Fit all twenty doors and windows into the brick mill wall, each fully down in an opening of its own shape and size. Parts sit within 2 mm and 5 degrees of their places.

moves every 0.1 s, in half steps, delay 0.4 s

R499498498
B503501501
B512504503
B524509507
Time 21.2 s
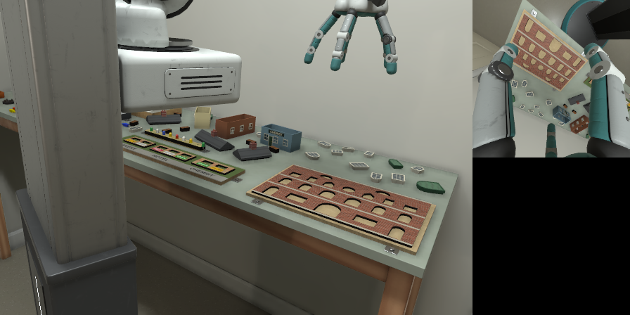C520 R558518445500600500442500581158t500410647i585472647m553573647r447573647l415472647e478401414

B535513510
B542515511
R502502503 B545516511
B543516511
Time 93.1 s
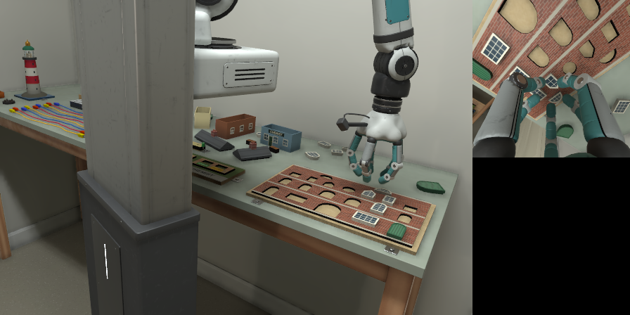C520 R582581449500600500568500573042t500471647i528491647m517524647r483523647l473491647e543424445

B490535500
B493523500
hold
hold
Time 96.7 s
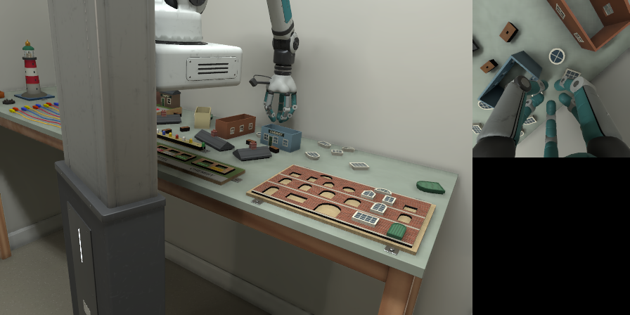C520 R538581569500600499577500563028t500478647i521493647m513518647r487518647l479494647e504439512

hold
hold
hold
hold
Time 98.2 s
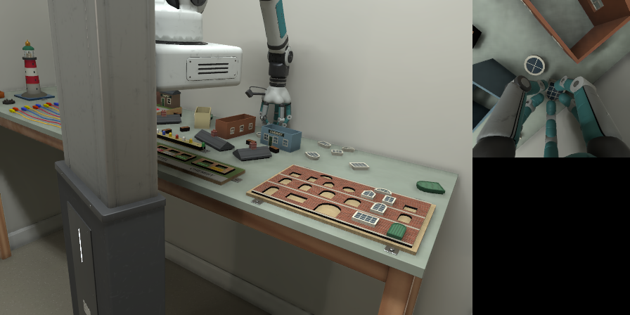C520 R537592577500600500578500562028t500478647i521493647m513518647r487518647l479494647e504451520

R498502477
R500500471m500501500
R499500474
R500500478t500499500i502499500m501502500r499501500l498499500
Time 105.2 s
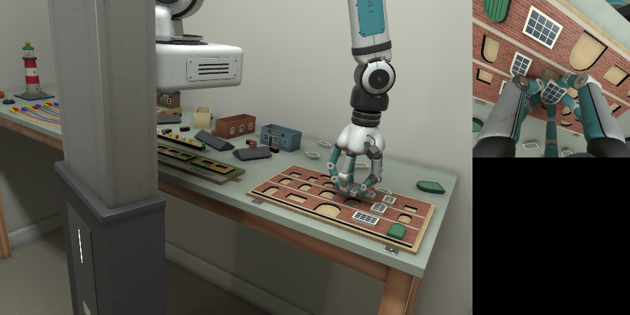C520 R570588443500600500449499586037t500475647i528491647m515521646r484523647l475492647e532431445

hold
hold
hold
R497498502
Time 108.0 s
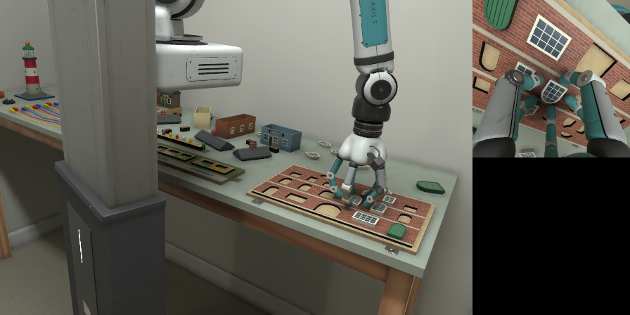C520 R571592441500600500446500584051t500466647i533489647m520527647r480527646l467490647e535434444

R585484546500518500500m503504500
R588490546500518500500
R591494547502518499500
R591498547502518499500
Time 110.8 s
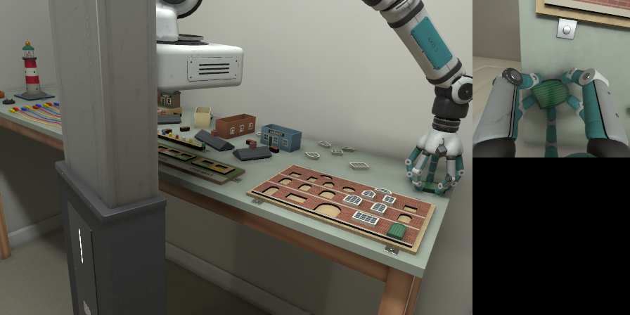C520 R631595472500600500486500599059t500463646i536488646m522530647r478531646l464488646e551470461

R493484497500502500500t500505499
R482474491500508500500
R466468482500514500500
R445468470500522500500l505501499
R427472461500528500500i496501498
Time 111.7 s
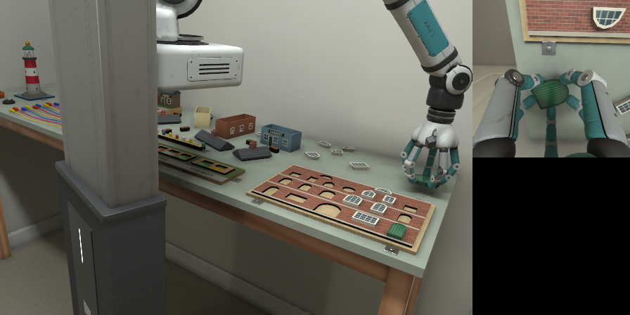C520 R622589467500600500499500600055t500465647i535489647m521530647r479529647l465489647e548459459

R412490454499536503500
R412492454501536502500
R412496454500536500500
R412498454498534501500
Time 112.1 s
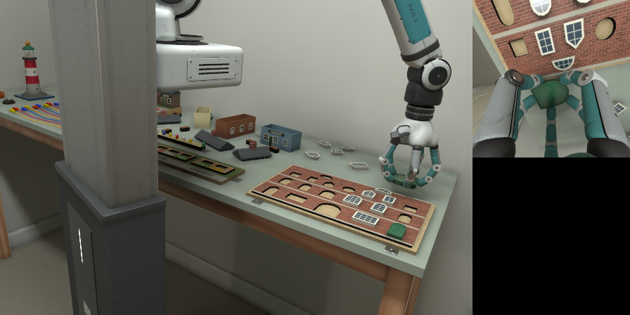C520 R604586457501600500525500597055t500465647i534489646m521530647r479529647l465489647e542444454

R412502454498536501500
R411504452500538500500
R411506452500538500500i497502499m497496499r502496498l505500498
R415506454500540500500
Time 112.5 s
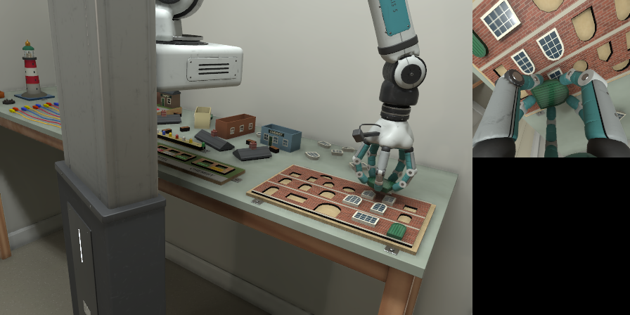C520 R585585447500600500550500586055t500465647i534489646m521529647r479529647l465489647e535434449

R421508460501540502500
R433506466499538503500
R454504476498538501500
R475502485500540500500
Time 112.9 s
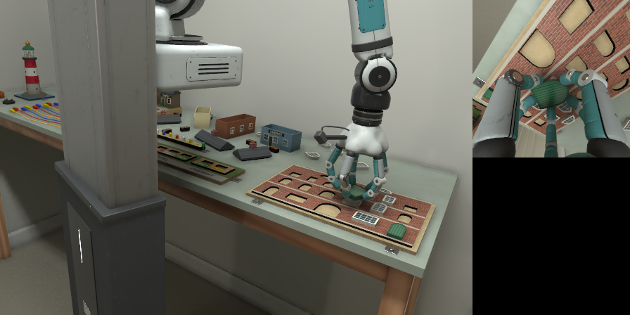C520 R566586437501600500572500569055t500465647i535489646m521530647r479529646l465488647e530429442

R489500495500552500500
R497498499498564501500
R498498501498570501500
R500500500500568500500
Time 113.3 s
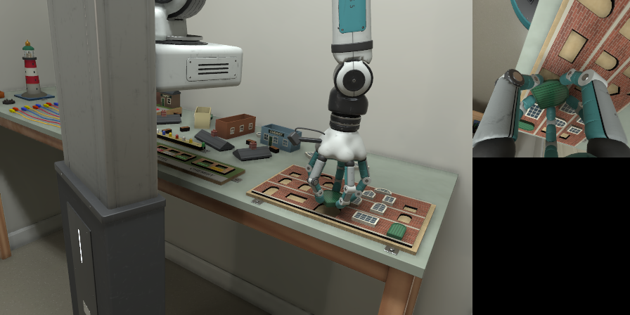C520 R554588431500600500589500545055t500465647i535489646m521530647r479528646l465488646e528427437

R497504499500556500500
R499508498500540500500i496500499r502497499l505501498
R498510501500524500500
R498508501502514499500
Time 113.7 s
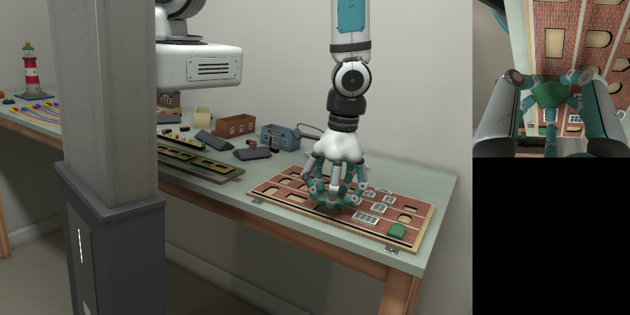C520 R554588431500600500600500499055t500465647i535489646m521530647r479528646l465488646e527427436

R500502500502508499500
R499500498
hold
hold
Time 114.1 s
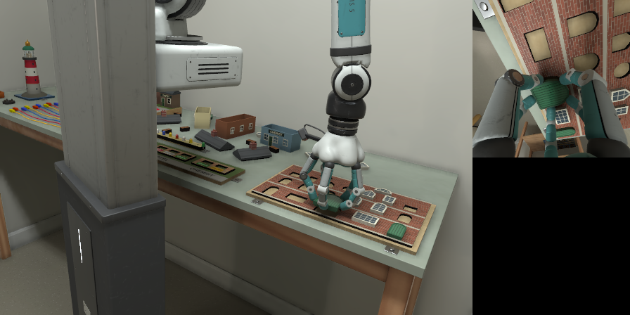C520 R554590431499600500596501473055t500465647i534488646m521530647r479529646l465488646e529428436

R497502499
R497508499t500503499i498501499m498496499r502498499l504501499
R498510501t500501500i499500500m499499500r501499500l501500500
R498508501t500499500i501500500m500501500r499500500l499500500
R500504500m500501500r499501500
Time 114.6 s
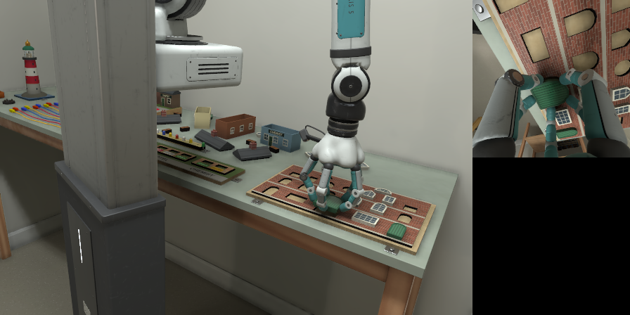C520 R554590431500600501596500471055t500465647i534488646m521530647r479529646l465488646e529429436

R499502498t500499500i501500500m501501500l499500500
Rt500499500r499501500l499499500
R497500499t500497500i503499500m502502500r498502500l497499500
Rl498499500
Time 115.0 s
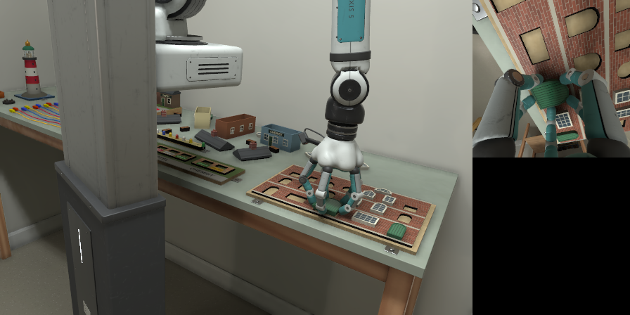C520 R554592431500600501596500471056t500464647i535488646m521530647r479529646l464488646e530430435

Rt500497500i502499500
Rr500501500l501500500
Rm501501500
R500496500i499500500
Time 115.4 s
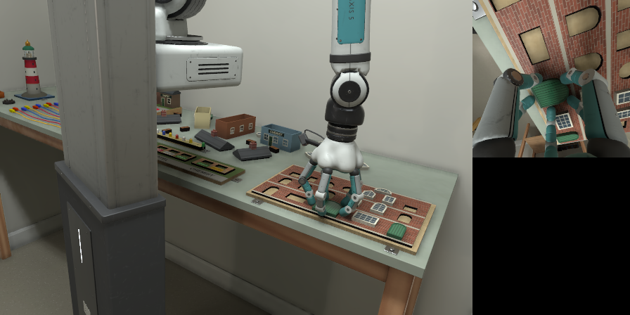C520 R554593431500600501596500471059t500463647i536488646m522531647r478530646l463488646e531431435

R500486500
R498474501i500501500
R497462499l499500500
R497456499i501500500
R497460499
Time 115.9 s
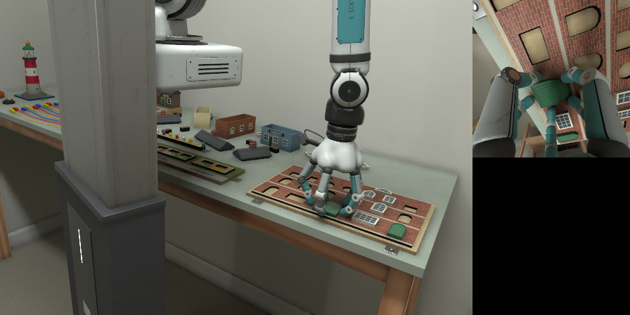C520 R554592431500600501596500471064t500459647i538487646m524533647r477532646l462487646e531431435

R498468501r499501500
R498482501
hold
hold
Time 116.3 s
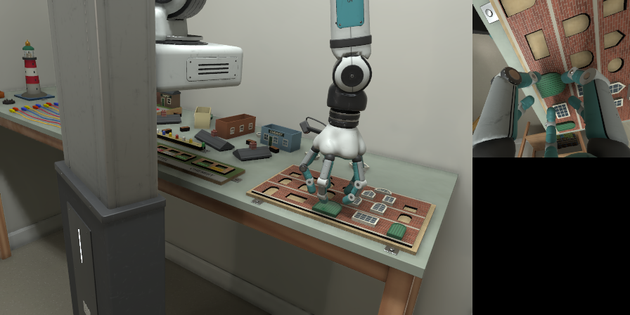C520 R554584431500600501596500471065t500459647i538488646m524533647r477532646l462487646e526425436

R499498498
R499498498
B498507500
B494520500
B491534500
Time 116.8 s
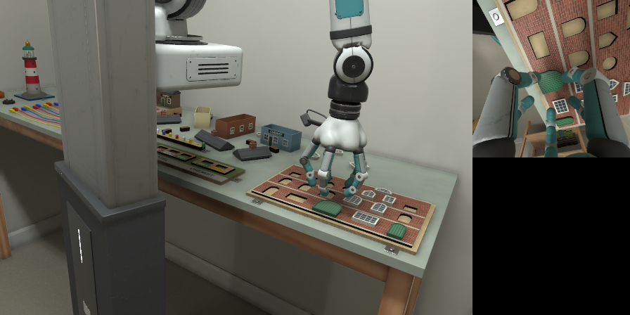C520 R554581431500600501596500471065t500459647i539487646m524533647r476533646l461487646e522422437

B488543500
B487546500
B488543500
B490535500
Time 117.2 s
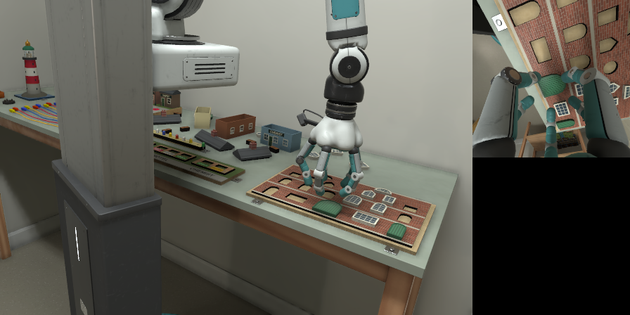C520 R550581433499600501596501471065t500459647i539487646m524533647r476533646l461487646e519422439

B493523499
B497510499
R504502495500500500500
hold
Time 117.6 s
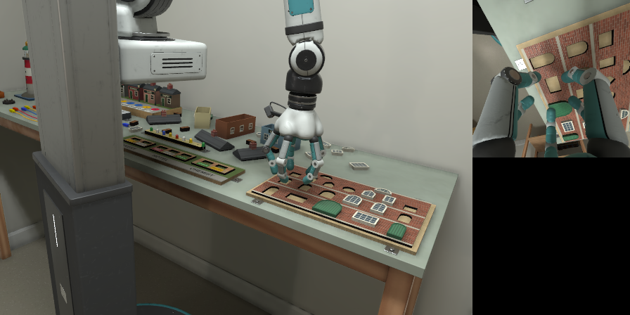C520 R533581445500600500596500471065t500459647i539487646m524533647r476533646l461487646e503422450

hold
hold
hold
hold
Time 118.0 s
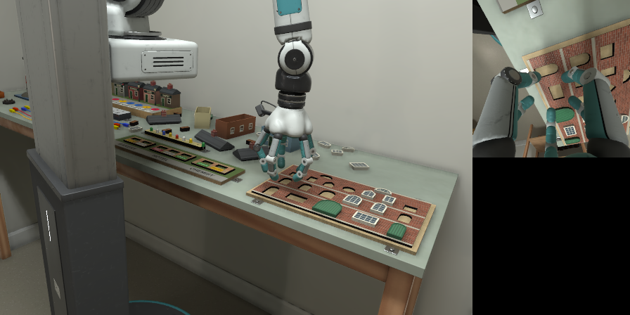C520 R530581447500600500596500470065t500459647i539487646m524533647r476533646l461487646e498422454

hold
hold
R494498509t500504499i497501500m498497499r502498500l503501500
R485498525m498496499
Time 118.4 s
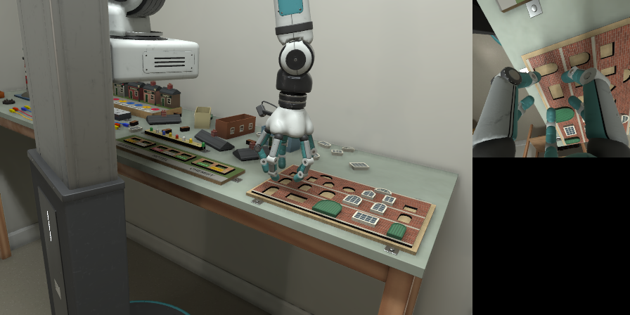C520 R530581447500600500596500471065t500459647i539487646m524533647r476533646l461487646e498422454

R474498550t500505499i496501499m497495499r503496499l504502499
R464498574500498500500t500501500i499500500m499499500r501499500l501501500
R455496590t500502499i497501499m498498499r502497499l503501499
R451496597500498500500t500499501i500500501m501501501r500500501l500500501
R447496600500498500500m501501501
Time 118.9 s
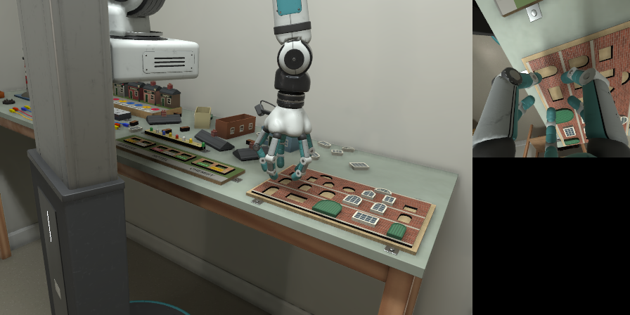C520 R528581450500600500596500471061t500462646i537488646m522531646r477532646l463488646e498421455

R450498600t500499501
R450498600501498502500
R449498599
R449498599502498499500
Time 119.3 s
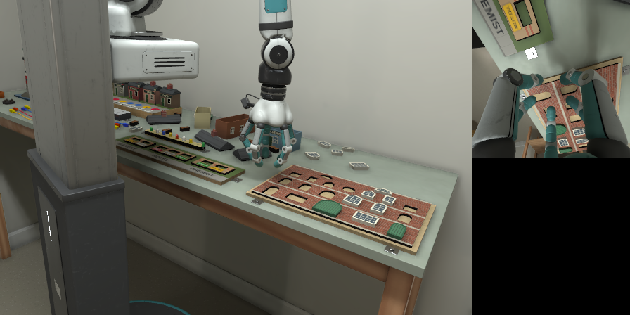C520 R520581468500600500596500472056t500464646i534489646m521529646r479529646l466489646e496419467

R448498600502496499500
R449498601
R449496599
R444496595501498502500
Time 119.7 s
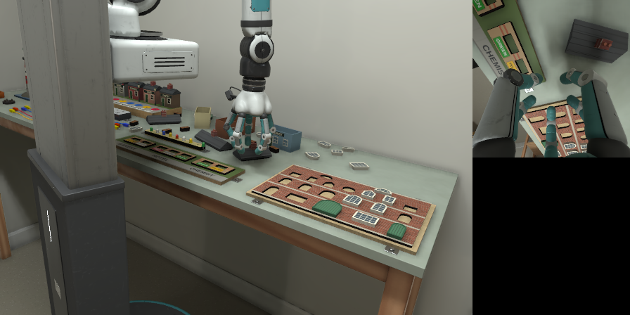C520 R509580489500600499596500473058t500463647i535488647m522530647r478530647l465489647e492418484

R437498592
R429500583503498501500
R419500573
R409502558501498502500
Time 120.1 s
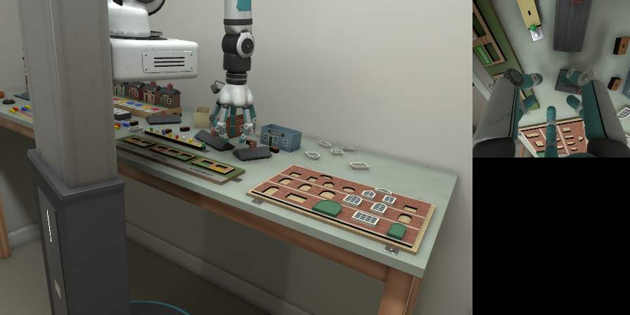C520 R498580511500600499597499475058t500463647i535488647m522530647r478530647l465489647e483417499

R401506547501496502500
R397510537
R395510534
R394510533500498500500
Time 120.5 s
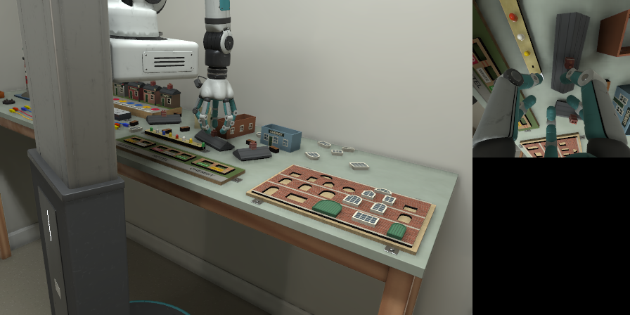C520 R483580529500600500597500476058t500463647i535488647m522530647r478530647l465489647e471418511

R394510530
R391510522501498502500
R391510515501498502500
R388510507501498502500
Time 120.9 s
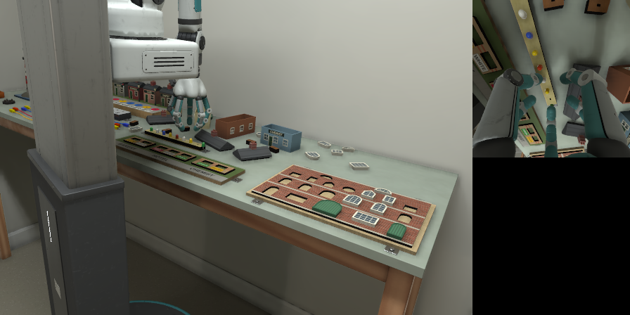C520 R461582538500600500598500478058t500463647i535488647m522530647r478530647l465489647e456419520

R387508503501498502500
R388508500501498502500
R390508499
R388510497500498500500
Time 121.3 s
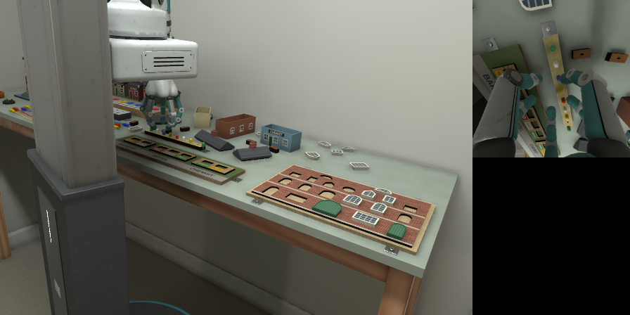C520 R438585543500600500598499480058t500463647i535488647m522530647r478530647l465489647e439422525

R391512498
R403512497501498502500
R422514496
R450512498
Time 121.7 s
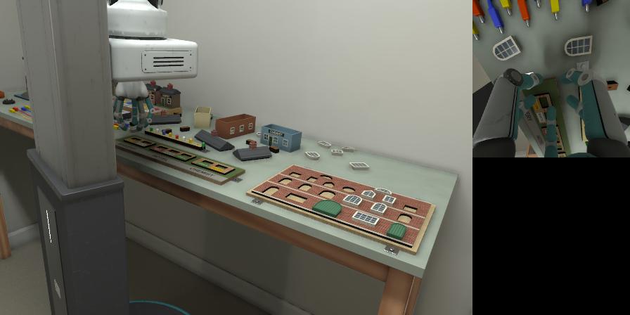C520 R414587544500600500598500481058t500463647i535488647m522530647r478530647l465489647e421424525

R477508499
R494502499
hold
hold
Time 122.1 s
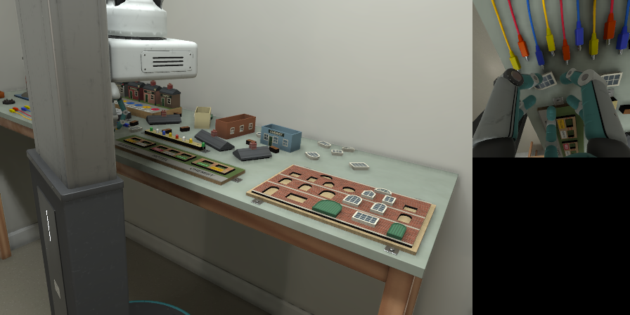C520 R394590543501600500598499482058t500463647i535488647m522530647r478530647l465489647e406428522

hold
hold
R503500498
hold
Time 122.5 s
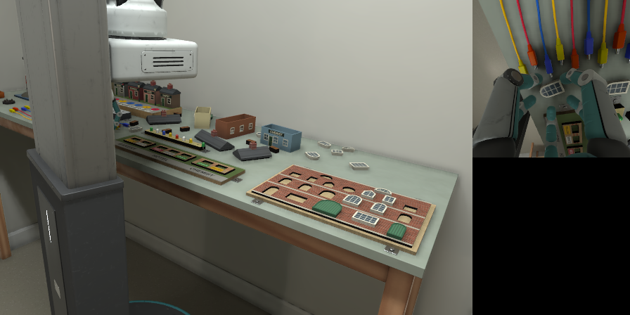C520 R390591543500600500598500482058t500463647i535488647m522530647r478530647l465489647e404429522

hold
hold
R504506499
R504514499
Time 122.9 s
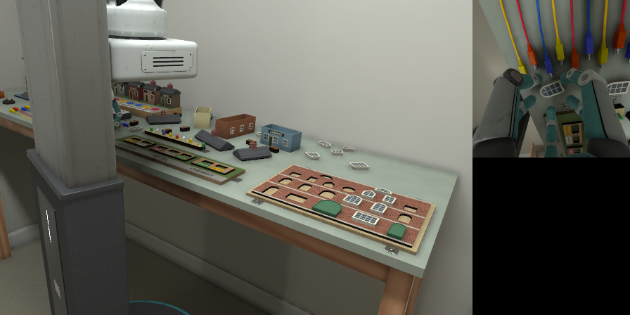C520 R390591543500600500598500482058t500463647i535488647m522530647r478530647l465489647e404429522

R503518501
R501514502t500503500i498501500m499498500r501498500l502501500
R502510499t500506500i495502500m497495500r503495500l505502500
Rt500506500i495502500l505502500
R502500499t500506500i494502500m496495500r503495500l505501500
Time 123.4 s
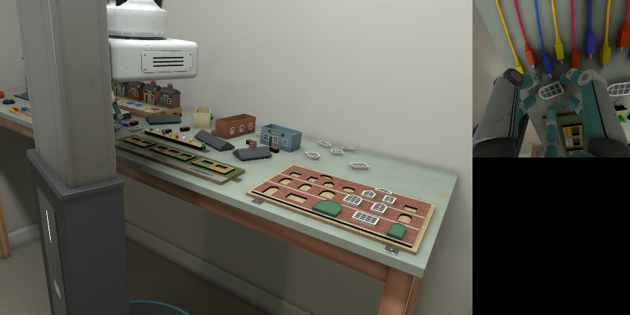C520 R391593543500600500598500482058t500463647i535488647m522530647r478530647l465489647e404431523

Rt500506500i494502500m496496500r504495500l506501500
Rt500506500i499500500m496495500r504495500l501500500
Rt500506499m500500499r504495499l501500499
Rt500506500i500500499r504495500
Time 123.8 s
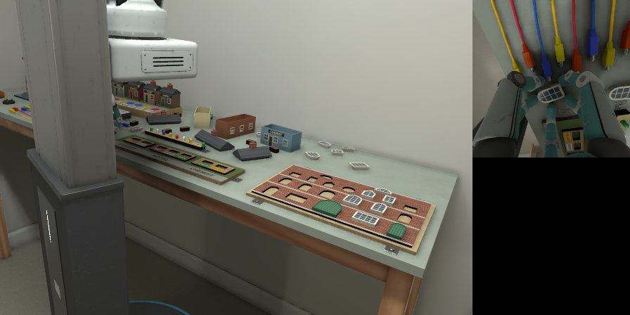C520 R391595543500600500598500482048t500469647i531490647m519526647r481526647l469490647e403433525

Rt500505500r503496500
Rt500505500r503496500
Rt500502498i494502498m498496499r502496497l505501498
Rt500503498i493502498m497495499r503495497
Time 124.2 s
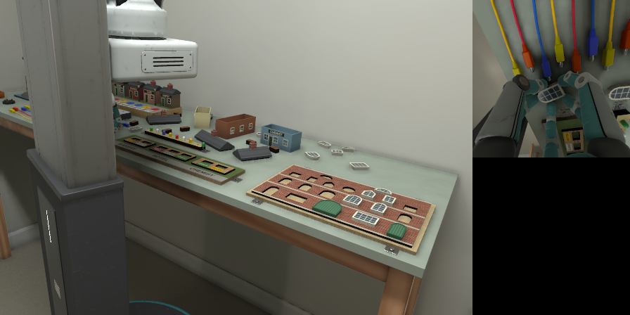C520 R391595543500600500598500482036t500477647i530490647m517524647r485520647l470490647e403433525

hold
Rm498498499l504502499
R503492498
R508484497500498500500
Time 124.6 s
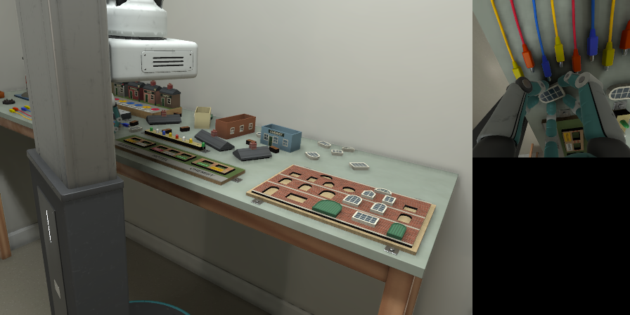C520 R391595543500600500598500482033t500479647i530491647m517523646r487519647l471490646e403433525

R524474500500492500500
R547470501500486500500
R577472502500478500500
R599480502500470500500
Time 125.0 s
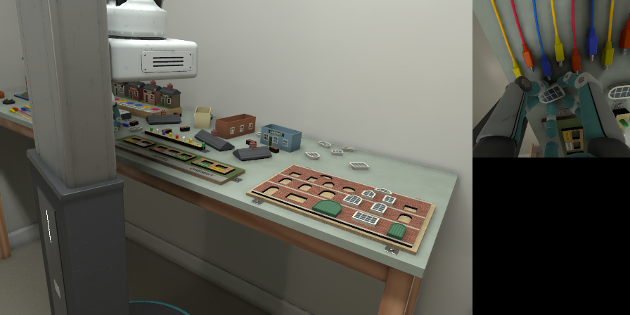C520 R391594543500600500598500482032t500479647i529491647m516523646r487519647l471491646e403433525

R610486504500466500500i495501498m500498499r501495497l504501498
R613488505500464500500
R613488502500464500500
R613488497500464500500
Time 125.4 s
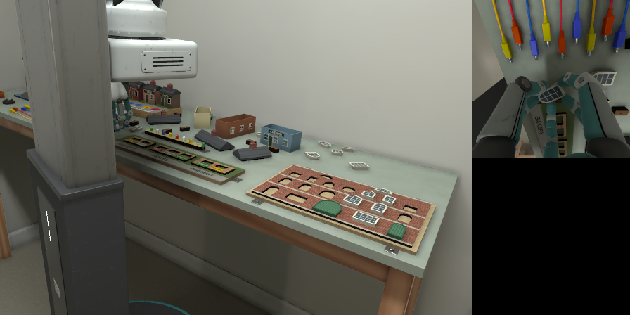C520 R403589544500600500600500495032t500479647i529491647m516523646r487519647l471491646e411427524

R612490490499464498500
R610492480499464498500
R608494474500462500500
R606494467502460499500
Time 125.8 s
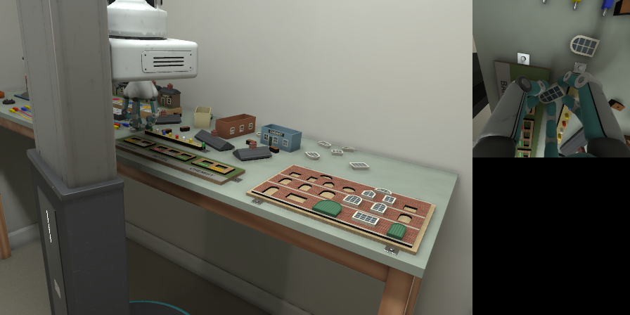C520 R427586544499600500598501521032t500479647i529491647m516522645r487519646l471491646e429424526

R606494463502460499500
R604492460500460500500
R604492457500460500500
R601492452500460500500t500504498m501498500r501495499l504500499
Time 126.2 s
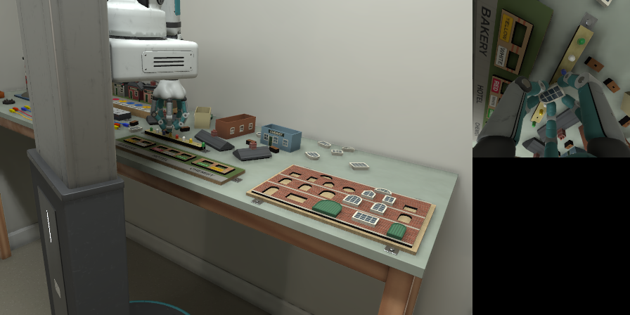C520 R451585540500600500588500547032t500479647i529491647m516522645r487519646l471491646e447422525

R594494442500460500500
R588494434500460500500
R584496425500462500500
R581496420500462500500
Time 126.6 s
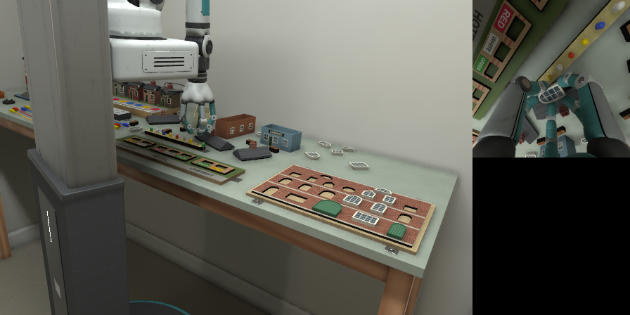C520 R470584533500600500574500568032t500479647i529491647m516522645r487519646l471491646e465421519

R578498416498462501500
R577498415499462503500
R577498415501462502500
R577498415501460502500
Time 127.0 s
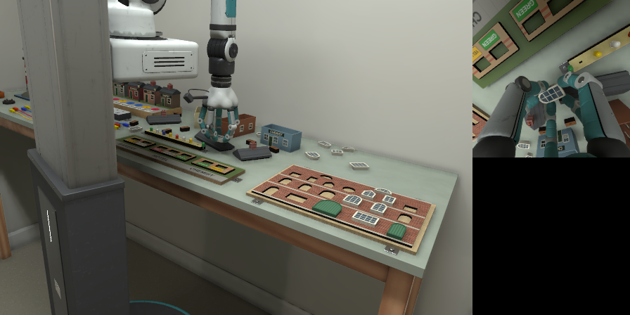C520 R489585518501600500552500586032t500479646i529491647m517523646r487519647l471491646e480421509

R577500415501460502500
R579502414502460499500
R577504410501460497500
R573506413499460498500t500503498m499499499l504501499
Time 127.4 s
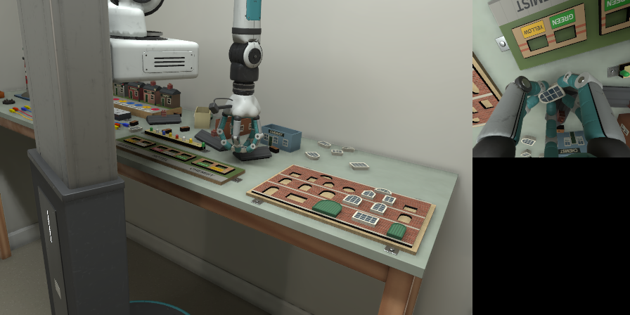C520 R507586498500600500523500597032t500479646i529491647m517523646r487519647l471491646e493422494

R568506419498460501500
R559506430498460501500
R541504450499460498500
R522502472499458498500i495500499m499499500
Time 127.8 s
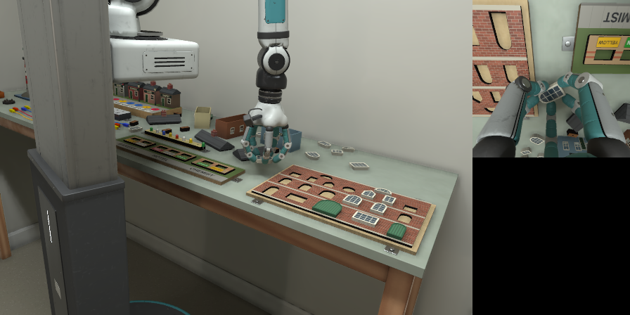C520 R523586480500600501494499600032t500479646i529491647m517522646r486519647l471490646e501424478

R508500490499450498500
R501498497499440498500
R497498499499434498500
R497500499500436500500
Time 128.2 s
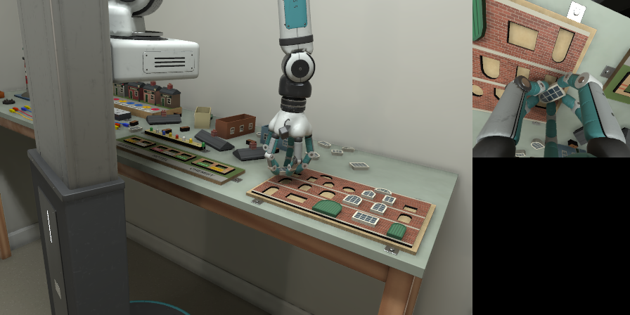C520 R534588467499600500465499593032t500479646i529491646m516522645r486519647l471490646e505427467

R499504498500448500500
R499508498500462500500
R497510499500476500500
R497506499500486500500
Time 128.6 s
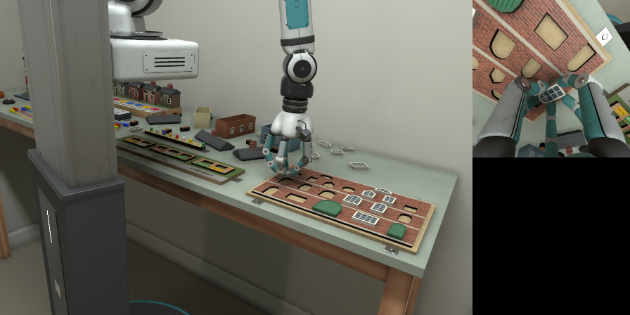C520 R535588466500600500427500569032t500479646i529491647m516522646r486519647l471490646e505427466

R499502498
R499500498502498499500
hold
R497498499500500500500
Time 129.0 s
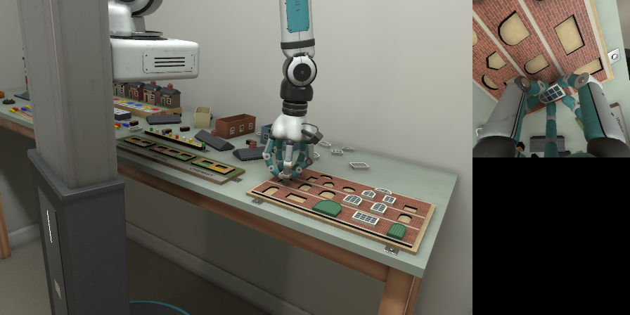C520 R535590466500600500412500548032t500479646i529491647m516522646r486519647l471490646e507429466

hold
hold
hold
hold
